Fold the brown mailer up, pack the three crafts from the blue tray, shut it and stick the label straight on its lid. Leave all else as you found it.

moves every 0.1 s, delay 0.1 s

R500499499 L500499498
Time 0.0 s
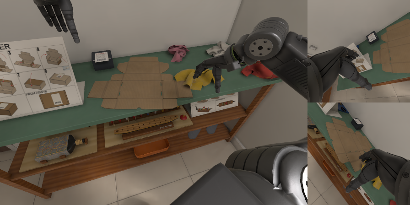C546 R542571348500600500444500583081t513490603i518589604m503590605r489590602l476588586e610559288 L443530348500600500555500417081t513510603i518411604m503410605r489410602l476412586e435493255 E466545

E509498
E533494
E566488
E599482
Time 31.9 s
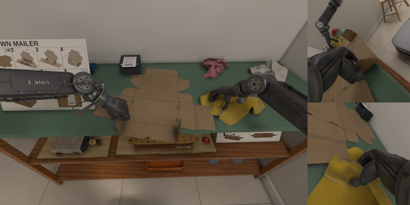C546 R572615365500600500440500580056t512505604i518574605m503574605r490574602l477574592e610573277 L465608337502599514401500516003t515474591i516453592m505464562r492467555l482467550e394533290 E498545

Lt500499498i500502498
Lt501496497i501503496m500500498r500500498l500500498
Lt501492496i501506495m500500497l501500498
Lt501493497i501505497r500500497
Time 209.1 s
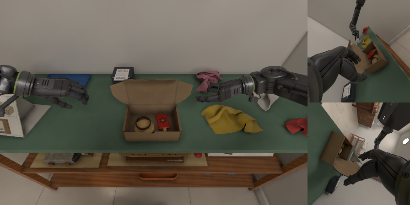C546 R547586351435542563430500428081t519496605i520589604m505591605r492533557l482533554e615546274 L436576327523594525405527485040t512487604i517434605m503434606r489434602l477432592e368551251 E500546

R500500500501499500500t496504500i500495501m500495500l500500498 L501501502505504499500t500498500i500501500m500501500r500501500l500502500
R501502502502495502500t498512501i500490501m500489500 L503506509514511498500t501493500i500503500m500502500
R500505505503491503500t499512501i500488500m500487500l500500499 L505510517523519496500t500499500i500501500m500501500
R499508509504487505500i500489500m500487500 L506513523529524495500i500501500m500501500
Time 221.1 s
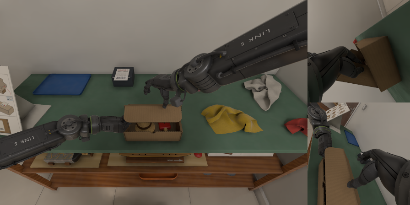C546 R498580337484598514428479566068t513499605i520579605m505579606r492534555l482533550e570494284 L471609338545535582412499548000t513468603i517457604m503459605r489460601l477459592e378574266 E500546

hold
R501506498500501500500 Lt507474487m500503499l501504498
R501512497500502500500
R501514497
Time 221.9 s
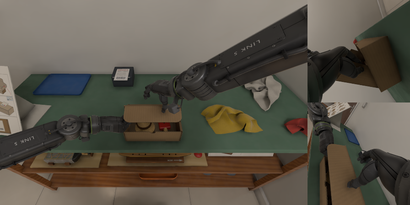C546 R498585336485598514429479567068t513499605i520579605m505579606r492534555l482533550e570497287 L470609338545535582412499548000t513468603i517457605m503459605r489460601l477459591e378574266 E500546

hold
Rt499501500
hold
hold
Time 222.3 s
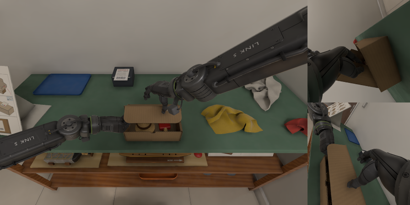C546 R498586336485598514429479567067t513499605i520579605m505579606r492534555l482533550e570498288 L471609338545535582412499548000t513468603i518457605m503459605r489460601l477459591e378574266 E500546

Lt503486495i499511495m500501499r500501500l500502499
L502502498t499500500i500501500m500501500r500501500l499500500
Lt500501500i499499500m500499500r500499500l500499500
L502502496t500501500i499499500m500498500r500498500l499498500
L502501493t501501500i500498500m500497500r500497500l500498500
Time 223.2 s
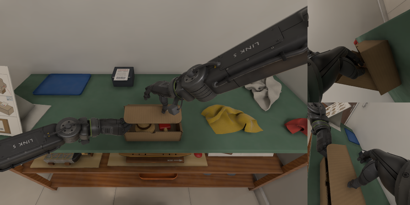C546 R498586336485598514429479567067t512499605i520579605m505579606r492534555l482533550e570498288 L471610335546535582413500549009t513474604i518452605m503453605r489454601l477454591e377574264 E500546

L495499480t500522499i499481500m501483500r500482500l500478500
L487498486t500518500i500481500m501480500r500480500l501482499
L479496491t500515500i500481500m500479500r501482501l500485497
L469489496t500512500i500485500m500479500r500480500l501488496
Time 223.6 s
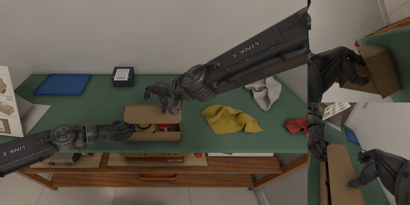C546 R498586336485598514429479567067t512500605i520579605m505579606r492534555l482533550e570498288 L469610329546535582413500549056t513499604i518429605m503431605r489431602l476428592e375573260 E500546

L463481500498500500500r500488499l500489495
L461475510488497499500i500494499r500491499
L462474521476494499500
Rt501500499 L469478530466491498500
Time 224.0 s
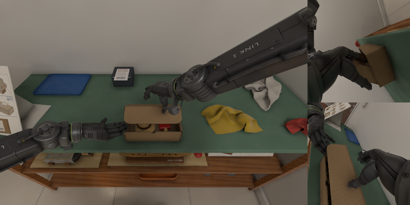C546 R498586336485598514429479567067t512500605i520579605m505579606r492534555l482533550e571498288 L458606329545538581413502548081t513510603i518413605m503411606r489412602l477414587e371567253 E500546

L476483535461490498500
L482487537459489499500
L485490537458489499500
R501500499 L487491539458489500500
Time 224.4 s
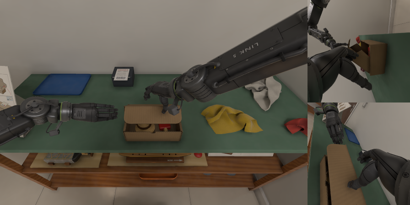C546 R498586336485598514429479567067t513499604i520579605m505579606r492534555l482533550e571498288 L449601339540566564409521536081t513510603i518412605m503411605r490410602l476413586e372564259 E500546

Rt500500501 L492493542458488500500
L504497549460489503500
L518502556463490506500
L536508560470492509500
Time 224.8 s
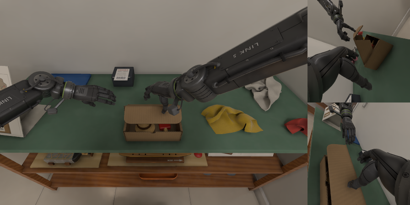C546 R498586336485598514429479567067t513499604i520579605m505579606r492534555l482533550e571498288 L446599351534588532406532512081t513510603i518412605m503411605r490410602l476413586e380565275 E500546

L551514559478495512500
R501500499 L562519550485497512500
L568524538490498510500
L569528521495499507500
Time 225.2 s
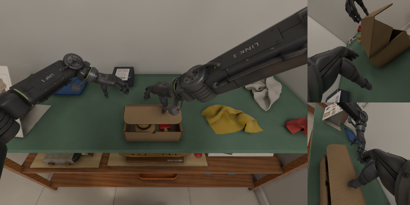C546 R498586336485598514429480567067t513500605i520579605m505579606r492534555l482533550e570498288 L458604369524597505403524498081t513510603i518412605m503411605r490410602l476413586e403564299 E500546

L567531507
L562532496
L554531489
L538528484
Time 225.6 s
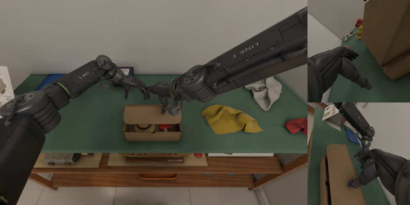C546 R498586336485598514429479567067t513500605i520579605m505579606r492534555l482533550e570498288 L478613374518598500402518496081t513510603i518412605m503411605r490410602l476413586e422566307 E500546

L522523480
L510515484
L504508489
hold
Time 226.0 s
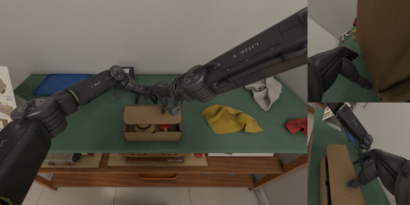C546 R498586336485598514429479567067t513500605i520579605m505579606r492534555l482533550e570498288 L488621369517598501402517496081t513510603i518412605m503411605r490410602l476413586e423570306 E500546

hold
hold
hold
R500505500t499499499 L500499496
R500510500501501500500 L501499493
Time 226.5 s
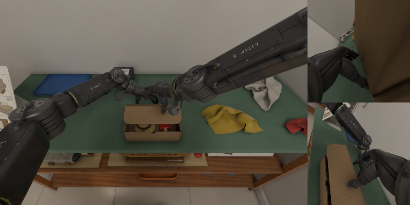C546 R498586336485598514429479567067t513499605i520579605m505579606r492534555l482533550e570498288 L488622368518598501402518496081t513510603i518412605m503411605r490410602l476413586e422571306 E500546

R500515501 L501500491
R501517501 L500500492
R501519500500500500500
R501520500
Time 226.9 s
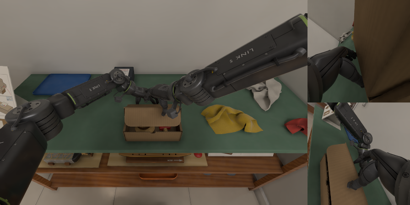C546 R498590336485598514429479568069t513498604i520579605m505579606r492534555l482533550e571501291 L488622367518598501402518496081t513510603i518412605m503411605r490410602l476413586e420571305 E500546

R500521500t498502501
R500521500t497502501
R500520499t496503501
R501519499t495505501
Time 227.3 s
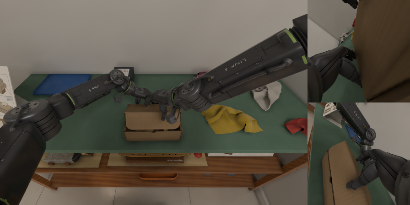C546 R498596336485598514429480568071t515496604i520579605m505579606r492534555l482533550e571506294 L488622366518598501402518496081t513511603i517412605m503411605r490410602l476413586e420571305 E500546

R501518499t495507501 Li501498499
R501516499t495508501
R500512499t494509501
R500507500t494510501 Lt499500500i502497499
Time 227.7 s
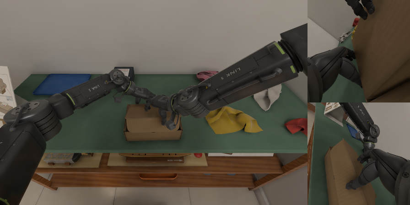C546 R498602336485598514429480568072t515495604i520579605m505579606r492534555l482533550e572511297 L488622366518598501402518495081t513511603i517412605m503411605r490410602l476413586e420571305 E500546

Rt493511501
Rt493512501 Li503496499
Rt492513501
Rt492514500 Lt501500500i503496499
Rt492514500
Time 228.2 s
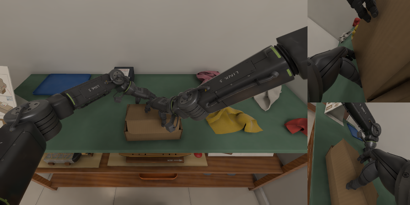C546 R498603335485598513429480568071t515495604i520579605m505579606r492534555l482533550e573513298 L488622366518598501402518495081t512511603i517412604m503411605r490410602l476413586e420571305 E500546

Rt492515500 Lt501500500i504497499
Rt492515500 Lt501500500
Rt492515500
Rt492515500
R501496503501498500500t492515500 Lt501501500
R502492504501496500500t492516500 Li505497499
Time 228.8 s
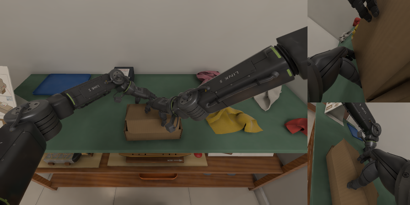C546 R498603335485598513429480568069t513497604i520579605m505579606r492534555l482533550e573513298 L488622367518598501402518495081t512510603i517411604m503411605r490410602l476413586e420571305 E500546

R503487506 Lt502501500
R502484508t492516500
R501487511 L502499496
R500491512502499501500 Li505498499
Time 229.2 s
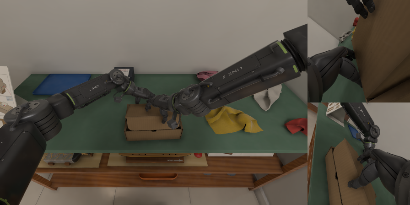C546 R499600336485598513428481566065t512501604i520579605m505579606r492534555l482533550e573510296 L488622366518598501402518495081t513511603i517411604m503411605r490410602l476413586e420571305 E500546

R500497511t494511500 Lt500499500
R500502509
R500505506t496508501
R500506503t497505501
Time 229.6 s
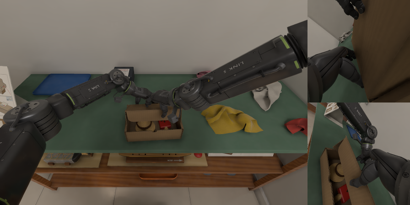C546 R499598339485598513427480566061t509505605i520579605m505579606r492534555l482533550e573509296 L488622366518598501402518495081t514510603i518412605m503411605r490410602l476413586e419571305 E500546

Rt498503500 Lt499501500
R500503501t499501500 Li503496498
Rt499500499 Li503495498
Rt499499500
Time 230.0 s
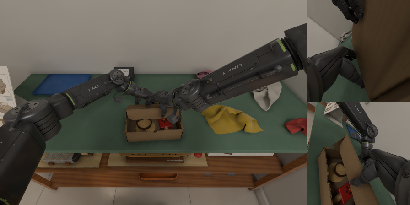C546 R499600340484598514427479566061t510506605i520580605m505579606r492534555l482533550e574511297 L488622366518598501402518495081t513511603i519412605m503411605r490410602l476413586e419571305 E500546

Rt499499500i500498501
Rt499499500
Li502496498
Rt499500500i500499500
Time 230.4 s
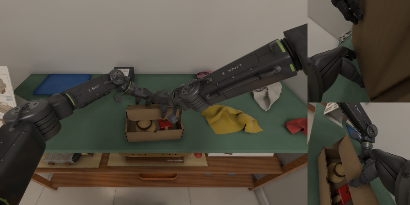C546 R499600340484598514427479565065t512502605i520580606m505579606r492534555l482533550e574511297 L488622366518598501402518495081t512511603i519411604m503411605r490410602l476413586e419571305 E500546

Rt500505500i500498500m500497499
Rt500512500i500495500m500494499r500500497l500500498
Rt499515500i500493501m500493499
R500502499500499500500t498508500i500496500m500498500 Li501495498
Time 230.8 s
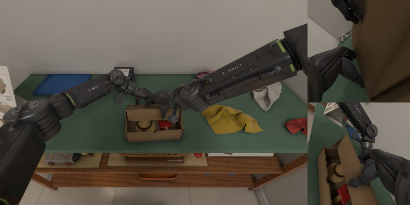C546 R499600340484598514427479565064t514502605i520580605m505576605r492534555l482533549e574511297 L488622366518598501402518495081t512511603i519411604m503411605r490410602l476413586e419571305 E500546

R501506497500497500500i500494501m500498501r500500498l501500498
R502511495500496500500t497502499i500495500m500500501r500500498
R503514493t497501499i501496500m500501500r500500498l500500498
R502515492t497501500r500501498l500501499
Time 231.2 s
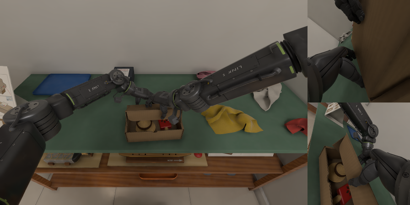C546 R499601340484598514426478564060t514504605i520580605m505573605r492534552l483533547e575513297 L488622366518598501402518495081t512511603i518410604m503411605r490410602l476413586e419571305 E500546

R502514491t497501500i501497501r500501500l500501500 Li502497498
R501512491t497501500m501500500r500500501l500500501 Li502497498
Rr500500502l500500502 Li502497498
Rt496502500
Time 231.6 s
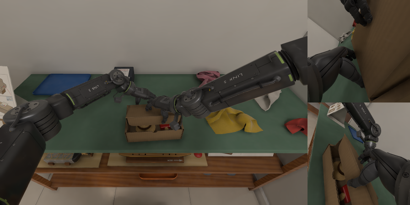C546 R499604338483597515426477563066t515501604i520582605m504577604r492535551l482534546e577517299 L488622366518598501402518495081t512511603i518410604m503411605r490410602l476413586e419571305 E500546

Rm501498501r500500502l500500502
hold
Li501495497
Rt496503500
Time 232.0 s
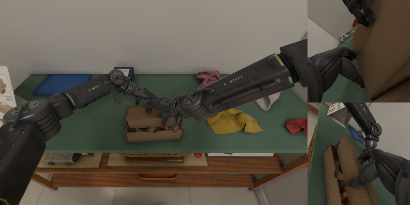C546 R499605337482597515426477563067t516500604i520582605m504578605r492534553l482533548e578518299 L488622366518598501402518495081t512511603i518411604m503411605r490410602l476413586e419571305 E500546

R500506497497499497500
R500509496496499495500r500500501 Li502495497
R500510493495499493500t497503501i500495501 Li502494497
R499510491494499492500l500500501
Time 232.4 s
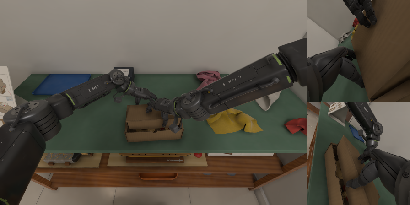C546 R500606337484598514426479564069t516498604i520583605m504578605r492534554l482533548e577518299 L488622366518598501402518495081t512511603i517410604m503411605r490410602l476413586e419571305 E500546

R498507488492498490500 Li502494497
R498504485490498488500t495507501e462473497
R498504486488498486500t496512501i500492501m502493501r500500499l501500499e461475496
R498505489488499485500t497516500i500491501m501491500r500500498l501500498e463481498
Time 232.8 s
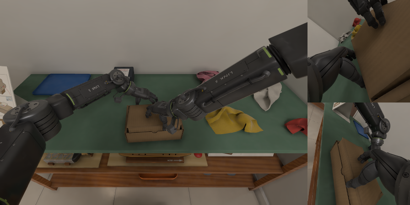C546 R500608333493600506424491565068t515499605i520581605m504579605r492534554l482533549e569512299 L488622366518598501402518496081t512511603i518409603m503411605r490410602l476413586e419571305 E500546

R498506493489499487500t499514500i500492501e467489500
R498506495491500489500t499506500i500496500m500496500r500500498l500500498e473493501
R499506496494500493500t499494499i501498499m500502500r500499502l500500502e483499502 Li500497498
R500506497496500496500t499487499i501504499m500508500l500500501e492503503 Li499499499
